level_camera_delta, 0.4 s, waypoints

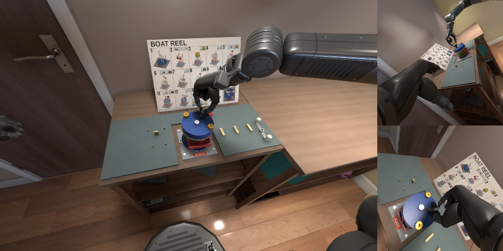R 62 299 343, 0 100 0, -73 0 69, 15, tips 15 26 124, 15 67 126, 7 43 74, -10 40 66, -22 39 60. L -406 274 146, 40 86 31, -68 50 -53, 96, tips 15 12 123, 21 -106 124, 4 -106 125, -13 -107 122, -28 -104 102. Base. Head -13 40. Camera 460, 3 76 65, 100 -4 0

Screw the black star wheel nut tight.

R498501502500409500501t500500500i500500500m500500500r500500500l500500500 L500500500500500500500 B500500500 E499500
